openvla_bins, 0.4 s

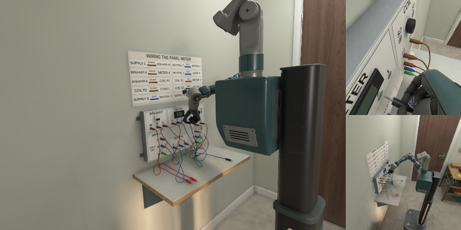R 86 57 1140, -53 80 28, 70 23 67, 1, tips 19 35 106, 18 56 109, 7 45 62, -10 44 56, -22 42 51. Base. Camera 474, -6 -99 -15

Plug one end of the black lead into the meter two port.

126 129 130 125 124 125 0 128 128 128 128 128 128 128 128 128 128 128 128 128 128 128 128 128 128
